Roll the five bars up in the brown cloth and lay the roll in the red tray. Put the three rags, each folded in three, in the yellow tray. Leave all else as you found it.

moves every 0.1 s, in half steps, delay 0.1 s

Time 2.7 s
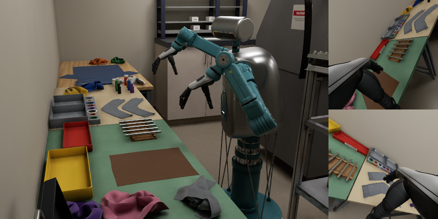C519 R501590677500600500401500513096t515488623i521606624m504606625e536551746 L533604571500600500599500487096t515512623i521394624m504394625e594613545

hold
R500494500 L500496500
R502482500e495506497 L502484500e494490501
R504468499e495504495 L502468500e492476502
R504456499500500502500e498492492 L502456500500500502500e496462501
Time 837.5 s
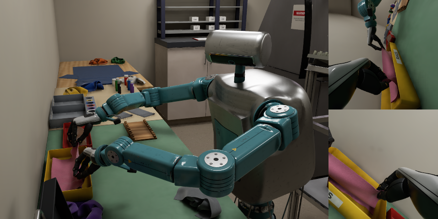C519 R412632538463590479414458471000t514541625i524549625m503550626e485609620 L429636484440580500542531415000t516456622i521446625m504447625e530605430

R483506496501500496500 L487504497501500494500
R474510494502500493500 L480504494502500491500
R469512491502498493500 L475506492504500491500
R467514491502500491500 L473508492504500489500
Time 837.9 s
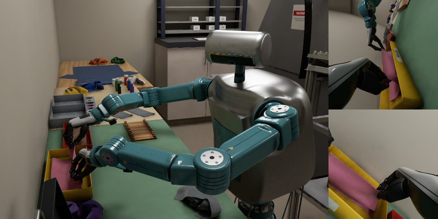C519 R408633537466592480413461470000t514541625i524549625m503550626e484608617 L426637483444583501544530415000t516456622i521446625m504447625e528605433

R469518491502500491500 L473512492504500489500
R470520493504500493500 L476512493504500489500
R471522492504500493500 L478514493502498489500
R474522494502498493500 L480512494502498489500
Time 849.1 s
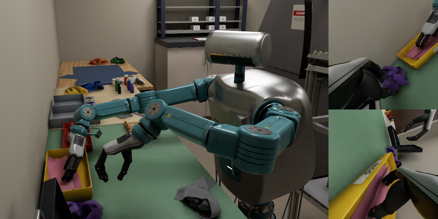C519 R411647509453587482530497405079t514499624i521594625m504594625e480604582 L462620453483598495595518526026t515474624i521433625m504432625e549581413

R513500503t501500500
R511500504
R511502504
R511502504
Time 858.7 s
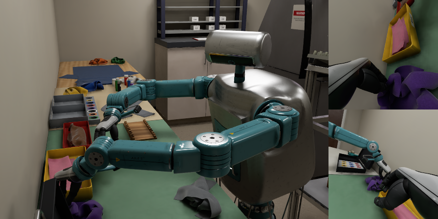C519 R453622495517585450447466423026t515526624i521567626m504567625e479596607 L426639446477596483584511447000t512460625i518451625m504453626e527593431

hold
hold
hold
hold
L500496500
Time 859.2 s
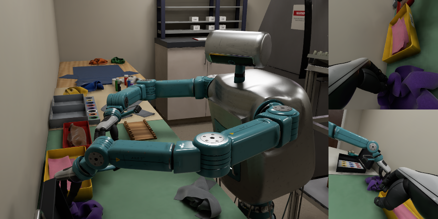C519 R453622495517585450447466423026t515526624i521567626m504567625e479596607 L426639446477596482584510447000t514461625i522452625m505452626e527593431

L502490501
L505480503
L507470502
L509462502
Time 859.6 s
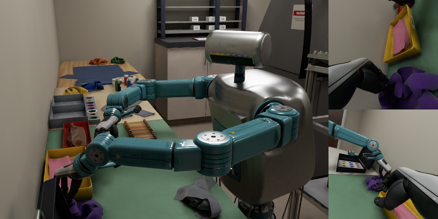C519 R453622495517585450447466423026t515526624i521567626m504567625e479596607 L427636446477596482584511447000t514461625i522452625m505452626e528592430

L511458504
R500500502 L514454505502500500500
R504500507 L515454505506500501500
R508500515 L523452509514502499500e520478481
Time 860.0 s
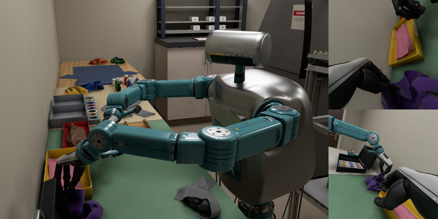C519 R453622496517585450447466423026t515526624i521567626m504567625e479596607 L430627447477596483584511447000t514461625i522452625m505452626e530588428

R513500521 L529450511522500499500
R517500527 L536450514527500500500
R518498531500498500500 L541450515529500499500
R520500532500494500500e510494533 L543452516527498500500
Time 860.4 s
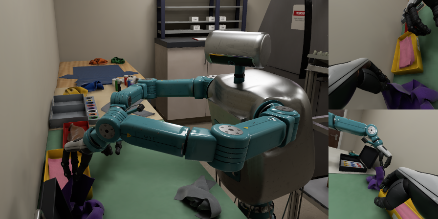C519 R456622501517585450447465423026t515526624i521567626m504567625e480596612 L436616450477597499584520449000t514461625i522452625m505452626e535584423

R524500531500492500500 L543456518523496503500
R528500530498488500500 L548462521515494505500
R530502530498484500500 L553468522510494506500
R527502528498484500500 L551472523508492506500
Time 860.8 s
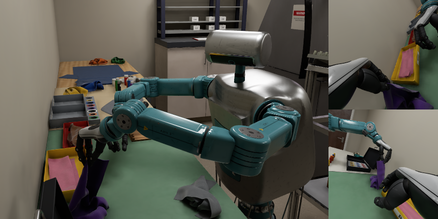C519 R461622507520585451453464420026t515526624i521567626m504567625e483596619 L446607455474596512585529456000t514461625i522452625m505453626e544583416

R524498523496484501500 L546476520506492507500
R518500514498488500500 L532484515503496505500
R510500508500494500500 L516492508502498501500
hold
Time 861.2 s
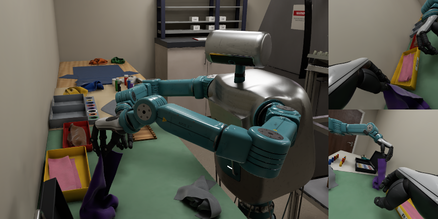C519 R466622512524584452461463416026t515526624i521567626m504567625e485599624 L455602459469594514585534461000t514461625i522452625m505453626e552582411

R500500502500498500500
L500500500
hold
hold
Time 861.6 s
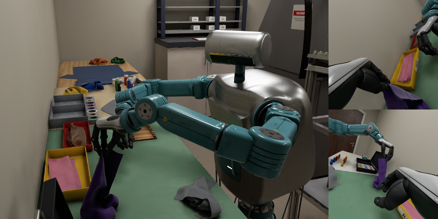C519 R466622512524584452462463415026t515526624i521567626m504567625e485599624 L455602459469594514586534461000t514461625i522452625m505453626e553582411

hold
hold
hold
hold
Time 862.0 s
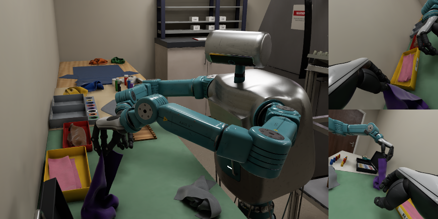C519 R466622512524584452462463415026t515526624i521567626m504567625e485599624 L455602459469594514586534461000t514461625i522452625m505453626e553582411

hold
hold
hold
hold
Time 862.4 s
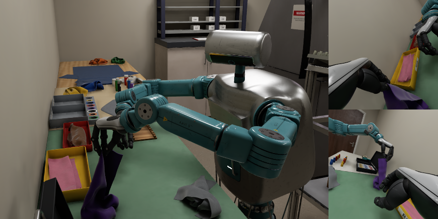C519 R466622512524584452462463415026t515526624i521567626m504567625e485599624 L455602459469594514586534461000t514461625i522452625m505453626e553582411

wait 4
R500498500500502498500 L500498502502498500500
R502494501499506494500 L503496503504496499500
R505486505496514491500 L506494509509492496500e506490499
R506480509495522487500 L510492514515486492500
R509476510496526482500 L511488518518482489500
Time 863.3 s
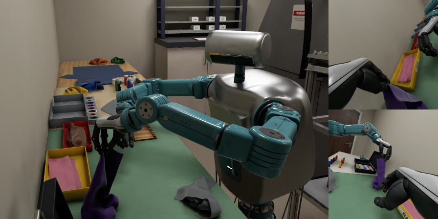C519 R467621512525582449456463418026t515526624i521567626m504567625e485598625 L455602460470594517587534465000t514461625i522452625m505453626e553581411

R511472510495528479500 L511488520522482489500
R511470510495530479500 L511488520522482489500
R511470512493530479500 L511488520522480489500
R510470508491530481500 L511490520520480491500
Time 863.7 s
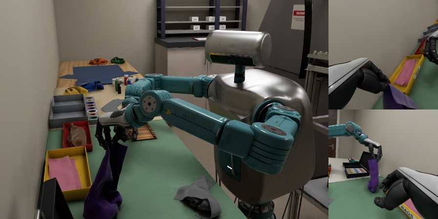C519 R469615514525577441435468431026t515526624i521567626m504567625e488594630 L458599464475593527594531482000t514461625i522452625m505453626e554579411

R511472504491532481500e504496509 L511492518521482493500
R512472499490532484500 L510492514521484493500
R511470495489534488500 L508494515519484495500
R510472491489534490500 L506496515520484497500
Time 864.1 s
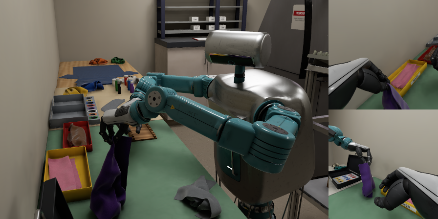C519 R471608515519570431418473450026t515526624i521567626m504567625e489593633 L460597469476589538597526500000t514461625i522452625m505453626e554579411

R510472489487534491500 L505498513520484499500
R512472489486534491500 L507498511520484499500
R512470489486534493500 L507498513520484499500e509500496
R512470489488534493500 L506496515520484497500
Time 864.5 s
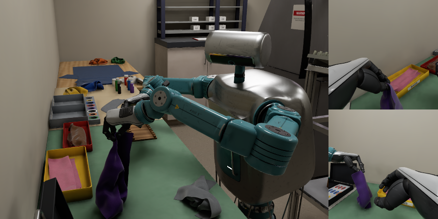C519 R472602513505562422406476475026t515526624i521567626m504567625e486596627 L461596472472583548596524515000t514461625i522452625m505453626e556579410

R512470489488534493500 L505496513518484498500
R510474489488532493500e480486441 L505498513518486500500
R510476489490528494500 L507498511516488500500
R506484492495518495500 L504498507510492500500
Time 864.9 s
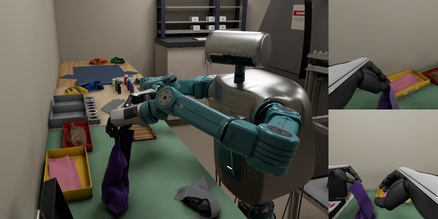C519 R474595510488555417402480501026t515526624i521567626m504567625e481595616 L462595475467576556594520529000t514461625i522452625m505453626e556580409

R503492497497510497500 L501500504506494499500
hold
hold
hold
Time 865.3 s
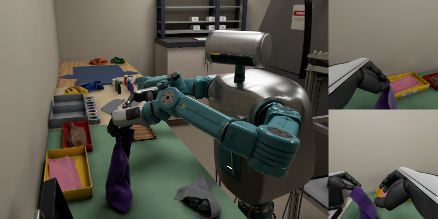C519 R475592510482552417402483511026t515526624i521567626m504567625e480593610 L463595477464573558592517535000t514461625i522452625m505453626e557580409

hold
hold
hold
hold
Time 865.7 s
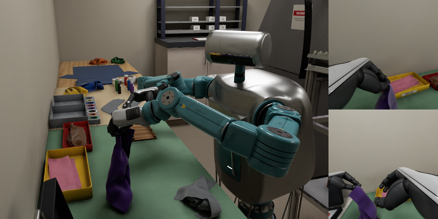C519 R475593510482552417402483511026t515526624i521567626m504567625e480593610 L463595477464573558592517535000t514461625i522452625m505453626e557580409

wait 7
R501500498502500501500
R501500498505500505500
R503502497513498509500
R505502495520494514500
R504502493525494519500
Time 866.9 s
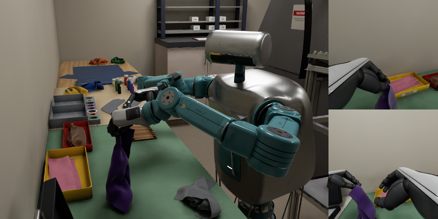C519 R475593509480556419403479509026t515526624i521567626m504567625e480592609 L463595477464573558592517535000t514461625i522452625m505453626e557580409

R504502493527494520500
R506504492530492522500e498464484
R506504492530492522500
R506504492527494520500
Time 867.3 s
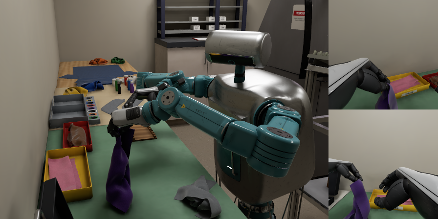C519 R476594508475567431407464499026t515526624i521567626m504567625e479586606 L463595477464573558592517535000t514461625i522452625m505453626e556580409

R507504494527494520500
R508504492530492522500
R506504492530492522500
R506504492527494520500e505468476
